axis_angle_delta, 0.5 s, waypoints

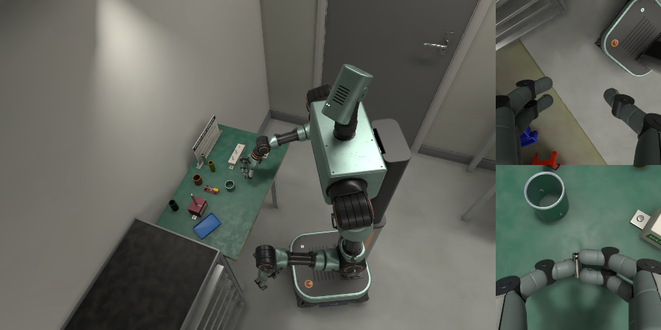R 435 -331 39, 51 10 -85, 17 -99 -2, 3, tips 0 -11 130, 12 9 130, -12 8 131. L 347 263 129, -2 3 -100, -83 -55 0, 59, tips 0 39 146, 12 -37 146, -12 -38 147. Base. Camera 304 676 1533, 6 -58 -81, -99 6 -12

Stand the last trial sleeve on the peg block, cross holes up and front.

right position: 3.0 -4.6 6.4; rotation: 0.20 -0.95 -0.25 32.4; gripper: 0.0; thumb: 0.0 0.7 -0.4; index: 0.0 -0.5 -0.3; middle: 0.0 -0.5 -0.3
left position: 0.0 0.0 0.0; gripper: 5.9; thumb: 0.0 0.0 0.0; index: 0.0 0.0 0.0; middle: 0.0 0.0 0.0
base: 0.0 0.0 0.0
